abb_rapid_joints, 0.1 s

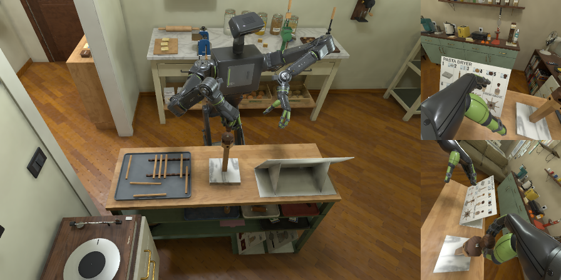R joints 79 38 -35 88 84 -102 -11, 514 -201 1194, -1 -1 -100, 58 82 -2, 29, tips 15 24 124, 24 68 125, 6 68 125, -10 43 56, -22 42 51. L joints -44 141 53 130 55 -46 143, 465 55 1141, 21 -62 -76, -95 -31 -1, 96, tips 15 12 123, 21 -106 124, 4 -106 125, -13 -107 122, -28 -104 102. Torso joints 456. Base. Camera 1326 -527 1999, -67 19 -72, 26 97 2
T_ROB_R: MoveAbsJ [78.8,38.1,-34.6,88.4,84.3,-101.9,-10.8], vmax, fine, tool0;
T_ROB_R: g_MoveTo 29.1;
T_ROB_R: Set_thumb [15.4,23.9,124.2];
T_ROB_R: Set_index [23.7,67.8,125.0];
T_ROB_R: Set_middle [6.4,68.1,125.2];
T_ROB_R: Set_ring [-10.1,43.2,55.6];
T_ROB_R: Set_little [-21.9,41.8,50.7];
T_ROB_L: MoveAbsJ [-43.9,140.5,52.8,130.2,54.5,-45.8,142.5], vmax, fine, tool0;
T_ROB_L: g_MoveTo 96.0;
T_ROB_L: Set_thumb [15.0,12.0,123.1];
T_ROB_L: Set_index [21.1,-105.7,124.2];
T_ROB_L: Set_middle [4.0,-106.2,125.3];
T_ROB_L: Set_ring [-12.6,-106.9,121.5];
T_ROB_L: Set_little [-28.2,-104.4,102.2];
Set_torso [455.7];
Set_base [0.0,0.0,0.0];

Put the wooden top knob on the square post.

T_ROB_R: MoveAbsJ [77.1,38.1,-34.5,89.6,84.2,-100.6,-11.3], vmax, fine, tool0;
T_ROB_R: g_MoveTo 14.5;
T_ROB_R: Set_thumb [16.2,39.8,120.4];
T_ROB_R: Set_index [22.6,60.0,123.1];
T_ROB_R: Set_middle [6.2,60.3,122.4];
T_ROB_R: Set_ring [-10.3,43.5,55.4];
T_ROB_R: Set_little [-21.2,41.0,51.3];
T_ROB_L: MoveAbsJ [-43.9,140.5,52.9,130.2,54.6,-45.8,142.5], vmax, fine, tool0;
Set_base [-0.1,-0.2,0.0];
